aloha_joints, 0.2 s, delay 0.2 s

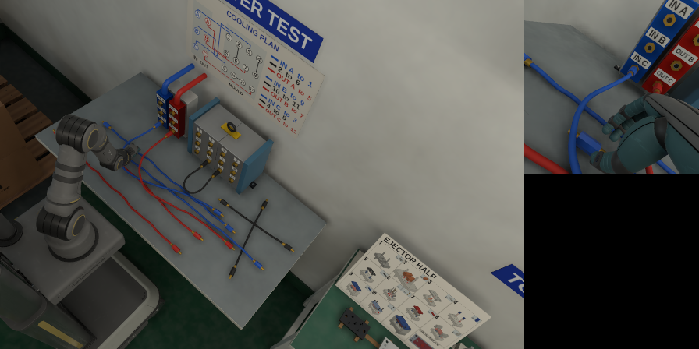R joints -23 34 0 132 5 -29 21, 432 182 31, 5 27 -96, 100 4 7, 24, tips 13 21 104, 17 57 106, 3 58 105. Torso joints 575. Base. Camera -60 -570 1392, 50 19 -84, 61 -77 19
[-0.407, 0.588, 0.009, 2.309, 0.085, -0.512, 0.364, 0.30, 0.013, 0.021, 0.104, 0.017, 0.057, 0.106, 0.003, 0.058, 0.105, 0.575, 0.000, 0.000, 0.000]

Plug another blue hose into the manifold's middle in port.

[-0.409, 0.661, 0.011, 2.284, 0.087, -0.561, 0.365, 0.30, 0.012, 0.021, 0.105, 0.017, 0.057, 0.106, 0.003, 0.058, 0.105, 0.575, 0.000, 0.000, 0.000]
